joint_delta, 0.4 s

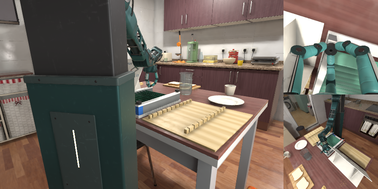R joints 6 46 57 33 -74 128, 672 2 86, 5 3 -100, -71 -70 -6, 22, tips 0 -19 152, 17 10 152, -17 10 152. Torso joints 647. Base. Camera -450 -238 322, 93 25 -26, 26 -97 -2

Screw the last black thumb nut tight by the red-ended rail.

R460451599264591907485t500517491i479488487m523487486 B500500500
